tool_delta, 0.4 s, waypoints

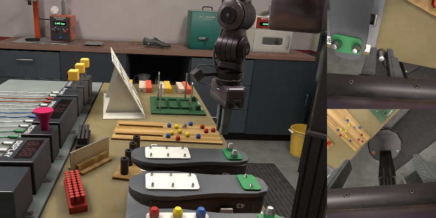R 226 -102 1371, 0 100 0, 58 0 81, 110. L 170 308 787, 0 100 0, -20 0 98, 16. Base. Camera 487, 2 32 95, 100 -5 0

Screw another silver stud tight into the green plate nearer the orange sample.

R500500500500500500500 L510382496501500488484 B500500500
